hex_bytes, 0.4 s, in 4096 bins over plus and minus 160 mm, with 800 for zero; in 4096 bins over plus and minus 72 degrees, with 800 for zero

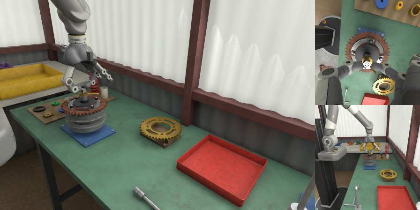R -279 310 757, 0 100 0, 50 0 86, 21, tips 0 -23 158, 30 122 159, 0 21 160, -30 125 157. Base. Camera 1243, 2 44 90, 100 -5 0

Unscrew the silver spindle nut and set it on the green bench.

7E97F0807806804CE1DC1800800800800800800800800800800800800800800800
